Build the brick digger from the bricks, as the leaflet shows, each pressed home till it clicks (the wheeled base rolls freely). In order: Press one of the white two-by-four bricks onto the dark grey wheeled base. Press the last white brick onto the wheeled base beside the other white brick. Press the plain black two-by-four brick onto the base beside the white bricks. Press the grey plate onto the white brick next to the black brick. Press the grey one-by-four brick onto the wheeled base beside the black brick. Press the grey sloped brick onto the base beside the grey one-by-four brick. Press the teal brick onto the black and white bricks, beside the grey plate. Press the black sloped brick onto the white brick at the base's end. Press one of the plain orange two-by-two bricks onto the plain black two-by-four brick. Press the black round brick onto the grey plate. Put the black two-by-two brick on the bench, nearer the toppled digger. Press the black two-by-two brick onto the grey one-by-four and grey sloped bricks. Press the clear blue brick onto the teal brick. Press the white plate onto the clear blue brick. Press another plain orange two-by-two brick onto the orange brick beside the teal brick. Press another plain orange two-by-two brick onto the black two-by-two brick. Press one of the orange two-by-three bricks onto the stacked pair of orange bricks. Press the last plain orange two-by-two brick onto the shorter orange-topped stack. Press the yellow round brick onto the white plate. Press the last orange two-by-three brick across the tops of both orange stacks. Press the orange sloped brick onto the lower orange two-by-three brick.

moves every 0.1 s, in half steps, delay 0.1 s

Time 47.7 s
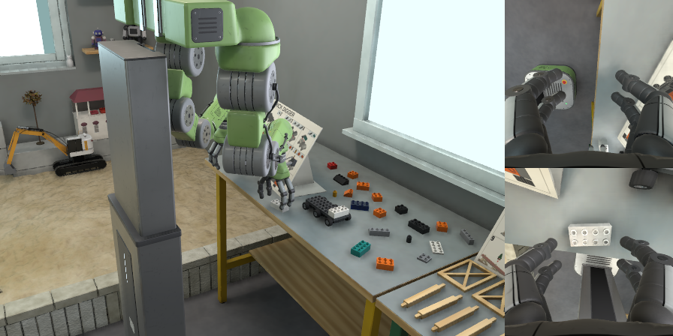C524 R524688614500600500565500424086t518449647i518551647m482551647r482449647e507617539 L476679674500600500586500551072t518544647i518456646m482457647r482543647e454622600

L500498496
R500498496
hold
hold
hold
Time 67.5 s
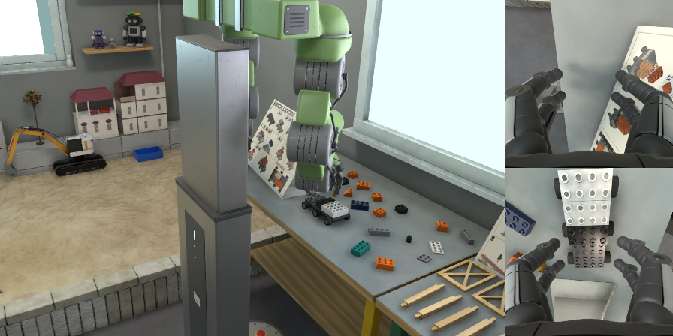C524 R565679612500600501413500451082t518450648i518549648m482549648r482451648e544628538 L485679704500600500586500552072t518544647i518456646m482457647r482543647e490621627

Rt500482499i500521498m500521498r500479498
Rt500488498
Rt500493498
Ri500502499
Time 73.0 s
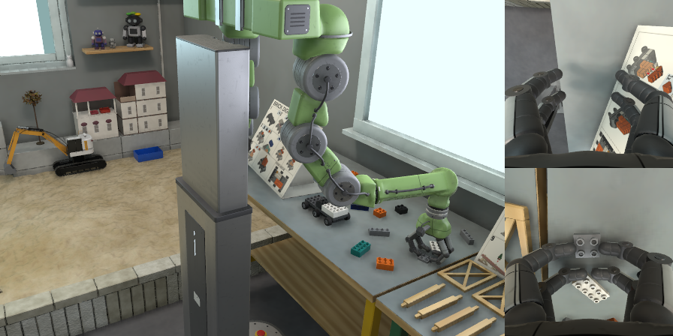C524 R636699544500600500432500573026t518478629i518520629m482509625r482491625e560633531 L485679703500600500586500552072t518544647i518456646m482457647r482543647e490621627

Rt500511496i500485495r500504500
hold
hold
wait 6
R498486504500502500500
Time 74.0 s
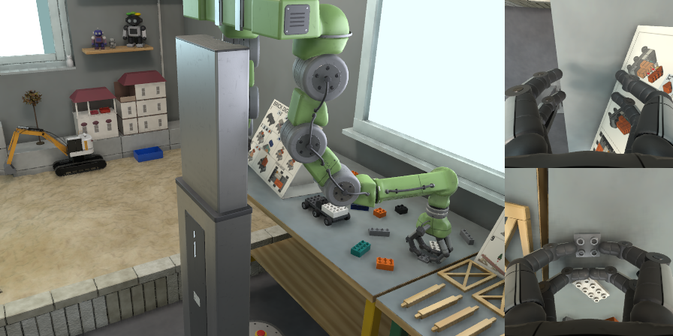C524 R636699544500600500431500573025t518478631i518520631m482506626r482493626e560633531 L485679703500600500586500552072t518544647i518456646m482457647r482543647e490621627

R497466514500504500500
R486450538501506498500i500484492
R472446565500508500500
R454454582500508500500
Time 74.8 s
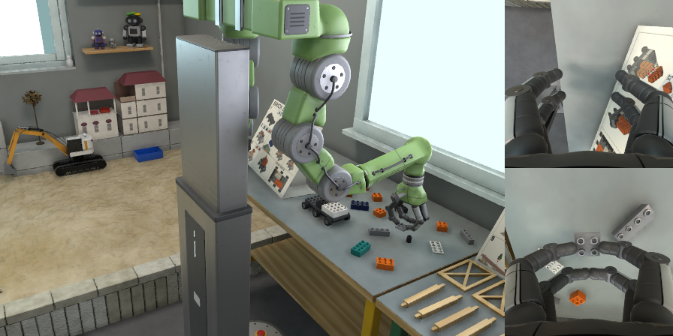C524 R622684568501600500439501579024t518479631i518519631m482506626r482493626e554631534 L485679703500600500586500552072t518544647i518456646m482457647r482543647e490621627

R419484588502508501500
R416486585504508502500
R413488583504506502500
R410492579501506503500
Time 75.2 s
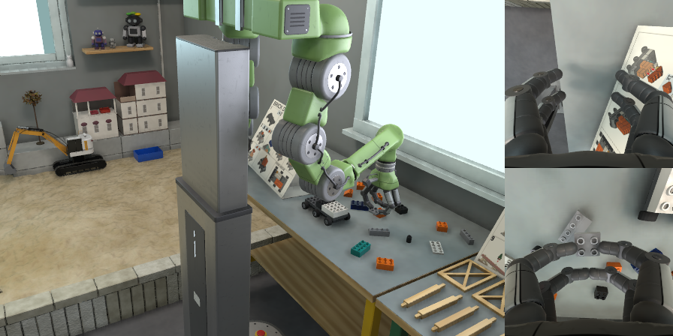C524 R605681587501600500443501582024t518479631i518519631m482506626r482493626e549632535 L485679703500600500586500552072t518544647i518456646m482457647r482543647e490621627

R409494576501508503500
R411498566502508501500
R415502552502508501500
R434510530502508501500
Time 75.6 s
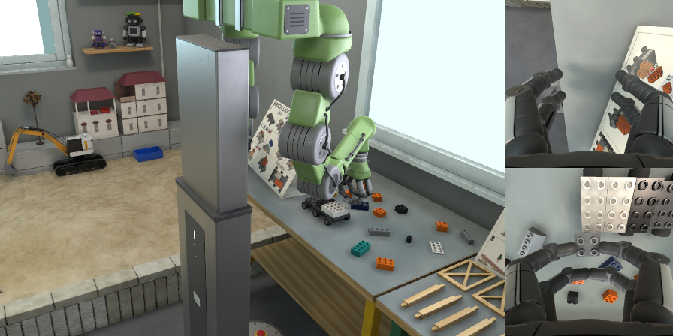C524 R587680602501600499448501585024t518479631i518519631m482506626r482493626e547632537 L485679704500600500586500552072t518544647i518456646m482457647r482543647e490621627

R456514515
R478510502
R494502499
R499500497503500504500
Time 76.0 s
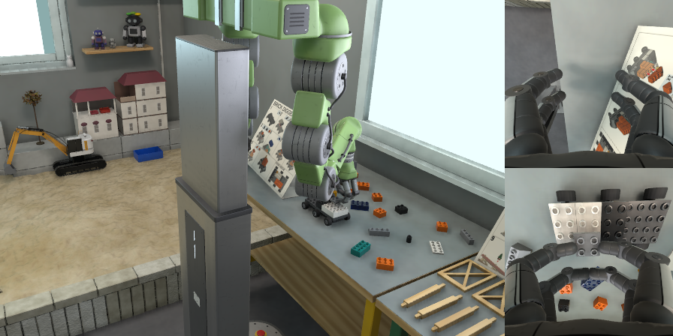C524 R579682605501600500450501587024t518479631i518519631m482506626r482493626e546634537 L485679703500600500586500552072t518544647i518456646m482457647r482543647e490621627

hold
hold
R500504500
R499508502
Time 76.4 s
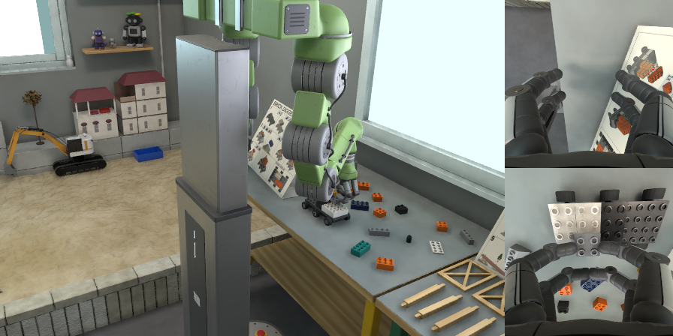C524 R579682605500600501450499587024t518479631i518519631m482506626r482493626e546634537 L485679703500600500586500552072t518544647i518456646m482457647r482543647e490621627

R497508501
R498504499
R499504497
R499504497
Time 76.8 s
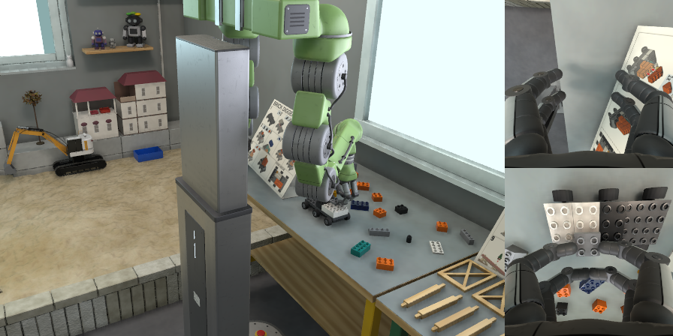C524 R579684606500600500450499587024t518479631i518519631m482506626r482493626e546634537 L485679704500600500586500552072t518544647i518456646m482457647r482543647e490621627

R499508497
R499508497
R500510496
hold
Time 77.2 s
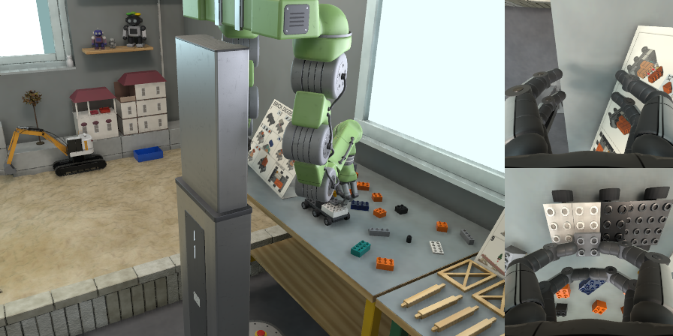C524 R579685606500600501450499587025t518479631i518520631m482506626r482493626e546634537 L484679703500600500586500552072t518544647i518456646m482457647r482543647e490621627

R500510496
hold
hold
hold
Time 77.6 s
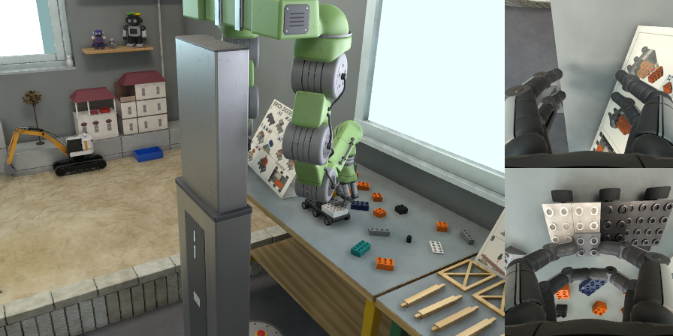C524 R579685606499600501450499587025t518479631i518519631m482506626r482493626e546634537 L485679703500600500586500552072t518544647i518456646m482457647r482543647e490621627

R499502497t500505498i500491496m500499499r500501499
R499500497t500500499i500499500m500499500r500501500
Rt500499500i500501500m500501500r500499500
Rt500498500i500502500m500502500r500498500
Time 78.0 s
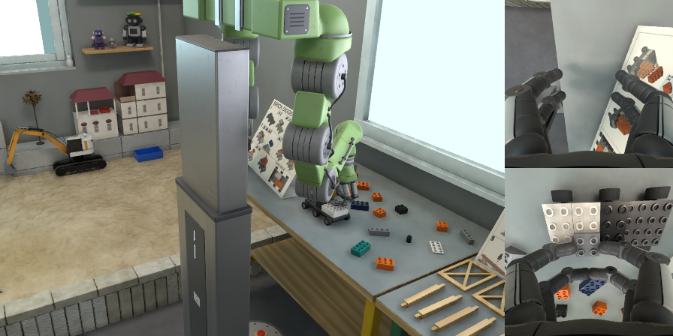C524 R579685606499600500450499587025t518478631i518519631m482507626r482493626e546634537 L485679704500600500586500552072t518544647i518456646m482457647r482543647e490621627

R499498497t500497500i500503500m500503500r500497500
Rt500497500i500504500m500503500r500497500
Rt500493500i500509500m500514503r500486503
Rt500495501m500516504r500484504
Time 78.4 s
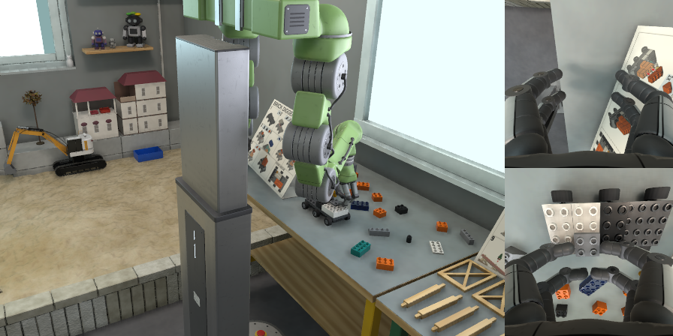C524 R579685605500600500450499587031t518475631i518522631m482510626r482490626e546634537 L485679703500600500586500552072t518544647i518456646m482457647r482543647e490621627

Rt500498501i500505500m500515504r500485504
Rt500500501
Ri500499500
Rt500500501r500498500
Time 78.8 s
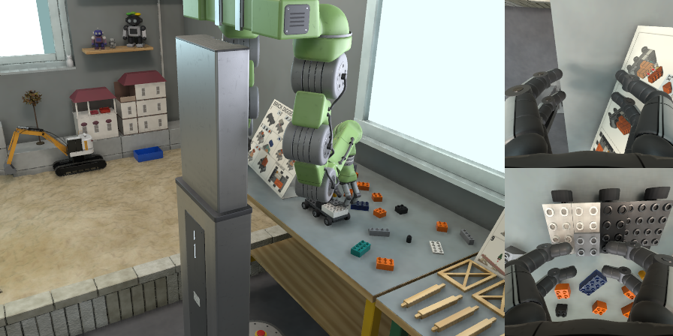C524 R579685606500600500450499587040t518472631i518529631m482526630r482474630e546634537 L485679703500600500586500552072t518544647i518456646m482457647r482543647e490621627

Rt500501500m500501500
hold
Rt500501499
R500488500t500500499
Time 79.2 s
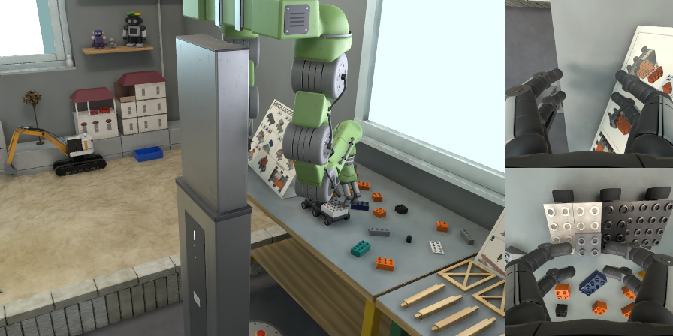C524 R579685606500600500450499587039t518473631i518528631m482527630r482473630e546634537 L485679703500600500586500552072t518544647i518456646m482457647r482543647e490621627

R500474500
R499468497
R498470495
R498482495
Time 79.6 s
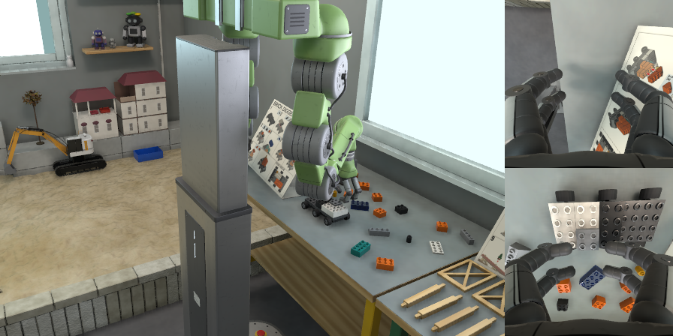C524 R579680606500600501450499587039t518473630i518528631m482527630r482473630e546633537 L485679704500600500586500552072t518544647i518456646m482457647r482543647e490621627

R499492497
hold
hold
R499500497500484500500t500502500i500498499m500499500r500501500
R500498496500466500500t500507500i500492499m500493500r500507500
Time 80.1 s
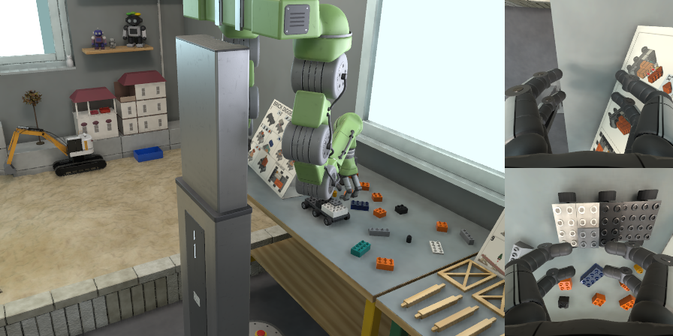C524 R579679605500600501450499587039t518473630i518528631m482527630r482473630e546633537 L485679703500600500586500552072t518544647i518456646m482457647r482543647e490621627

R498498492500442500500t500512500i500488500m500488500r500512500
R495498488500426500500i500488500m500488500r500512500
R493500487501412498500t500507500i500493500m500493500r500507500
R494500486499406497500t500505500i500495500m500495500r500505500
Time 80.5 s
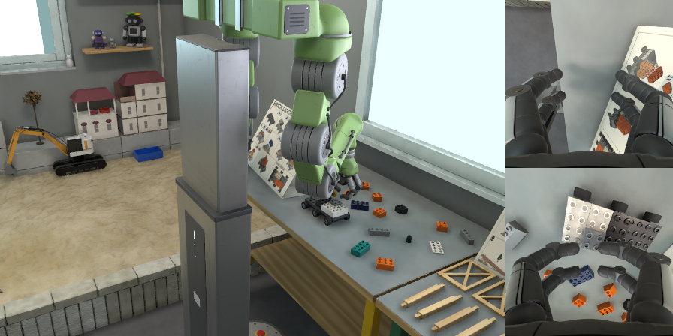C524 R579679604499600500422499562018t518483630i518518631m482518631r482482631e545631537 L485679704500600500586500552072t518544647i518456646m482457647r482543647e490621627

R494500486498404499500t500495500i500498499m500498499r500502499
R494502486500404500500t500498498i500492497m500492497r500508497
R494508486500408500500t500501500i500498500m500498500r500502500
R494512486500416500500t500503499i500498499m500498499r500502499
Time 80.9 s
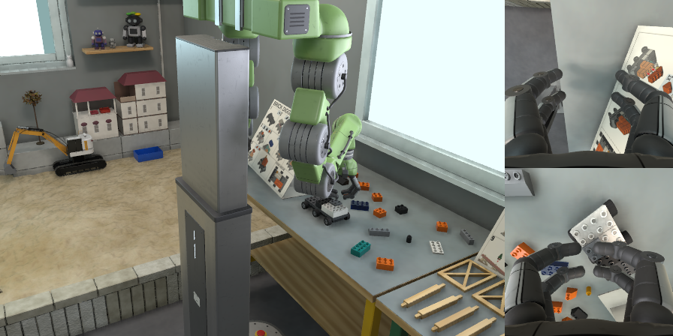C524 R577679602500600500400500498013t518483630i518512630m482512630r482488630e544630534 L485679703500600500586500552072t518544647i518456646m482457647r482543647e490621627

R496516491500436500500t500507498i500494497m500494497r500506497e495490488 Le500502500
R498516495501458498500t500500501i500501501m500501501r500499501
R499514497501480498500t500502500i500498500m500498500r500503500
R499510497t500500502i500505503m500504503r500496503
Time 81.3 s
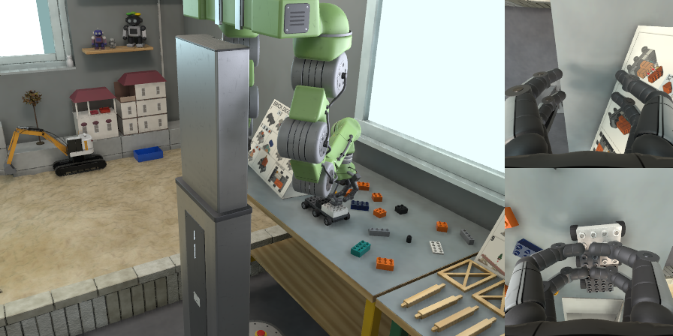C524 R577682600500600500412500453003t518488629i518507628m482508628r482492628e543628532 L485679703500600500586500552072t518544647i518456646m482457647r482543647e490621627

R497512496
R497516496t500500501
R497518494m500503501r500498501
R498522492m500503502r500497502
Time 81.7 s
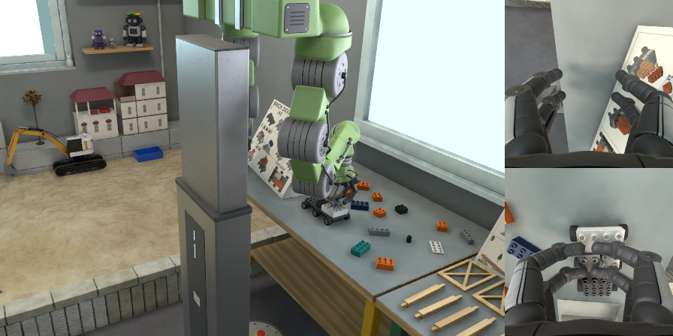C524 R576684600501600500413501450007t518488630i518512630m482510629r482490629e543629531 L485679703500600500586500552072t518544647i518456646m482457647r482543647e490621627

R498522492
R498522492m500504504r500497504
Rm500504505
R498518490m500505506r500496505
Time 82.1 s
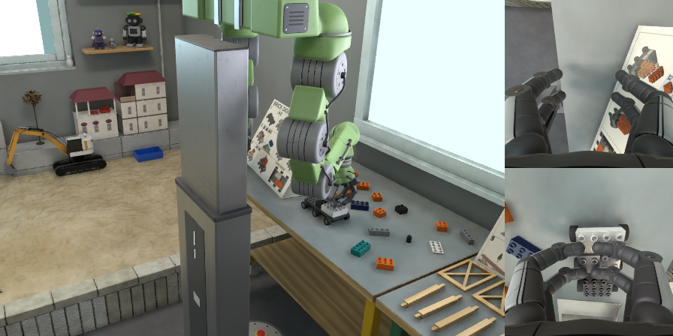C524 R576685601501600502413502450008t518488631i518512631m482510627r482489627e542629530 L484679703500600500586500552072t518544647i518456646m482457647r482543647e490621627

R499510493r500496506
R501502494m500506507
R502500496m500507507r500495506
R502500496497500501500m500507506
